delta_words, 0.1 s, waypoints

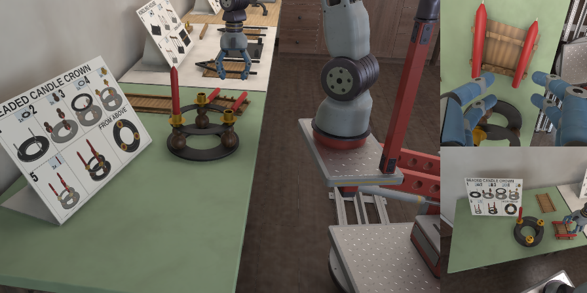R 45 508 1329, -1 100 -8, 100 0 -6, 52, tips 18 -34 147, 18 34 146, -18 34 146, -18 -34 147. Base. Camera 644, 0 52 86, 100 0 0

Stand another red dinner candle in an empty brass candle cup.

R right 26 down 28 away 18 cw 16 close 1t500501500i500500500m500500500r500500500 B500500500
